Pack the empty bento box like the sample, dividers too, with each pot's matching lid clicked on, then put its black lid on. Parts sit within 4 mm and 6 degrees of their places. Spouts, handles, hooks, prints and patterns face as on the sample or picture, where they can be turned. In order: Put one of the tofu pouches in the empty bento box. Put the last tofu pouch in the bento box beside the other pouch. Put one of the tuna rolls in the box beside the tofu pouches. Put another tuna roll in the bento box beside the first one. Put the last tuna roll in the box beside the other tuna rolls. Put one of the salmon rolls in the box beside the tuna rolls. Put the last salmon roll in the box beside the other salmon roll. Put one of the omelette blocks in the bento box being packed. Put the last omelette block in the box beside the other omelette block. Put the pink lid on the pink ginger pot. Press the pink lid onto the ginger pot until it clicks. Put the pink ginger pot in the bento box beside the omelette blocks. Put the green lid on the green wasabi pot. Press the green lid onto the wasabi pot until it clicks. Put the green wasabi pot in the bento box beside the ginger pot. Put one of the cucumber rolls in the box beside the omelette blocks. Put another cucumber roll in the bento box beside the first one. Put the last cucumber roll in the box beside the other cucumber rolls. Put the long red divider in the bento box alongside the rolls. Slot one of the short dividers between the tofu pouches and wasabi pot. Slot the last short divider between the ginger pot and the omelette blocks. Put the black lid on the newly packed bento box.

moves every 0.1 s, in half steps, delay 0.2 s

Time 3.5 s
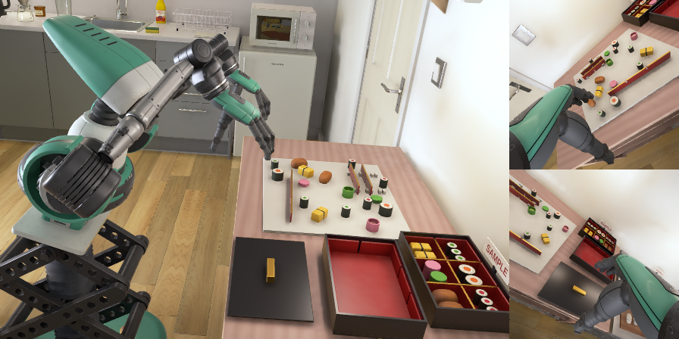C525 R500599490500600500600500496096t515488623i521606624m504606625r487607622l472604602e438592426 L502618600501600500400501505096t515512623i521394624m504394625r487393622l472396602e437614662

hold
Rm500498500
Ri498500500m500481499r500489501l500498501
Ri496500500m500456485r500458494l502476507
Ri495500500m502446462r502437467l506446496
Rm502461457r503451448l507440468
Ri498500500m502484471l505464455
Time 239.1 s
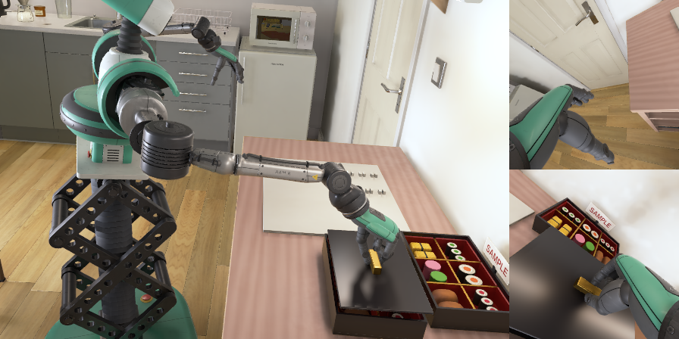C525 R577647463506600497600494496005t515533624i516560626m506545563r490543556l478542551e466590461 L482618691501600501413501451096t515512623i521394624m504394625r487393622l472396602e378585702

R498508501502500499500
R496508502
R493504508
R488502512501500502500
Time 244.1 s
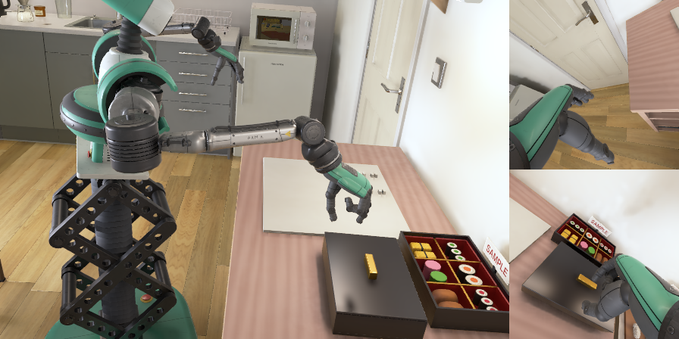C525 R560626472503600501600497495025t515519624i515575625m506543574r490540566l479539560e452586457 L482618691501600501413501451096t515512623i521394624m504394625r487393622l472396602e378585702

hold
hold
hold
hold
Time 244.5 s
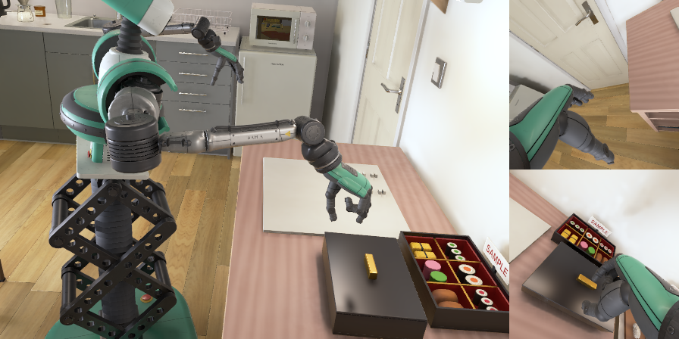C525 R560626472503600501600497495025t515519624i515575625m506543574r490540566l479539560e452586457 L482618691501600501413501451096t515512623i521394624m504394625r487393622l472396602e378585702

done
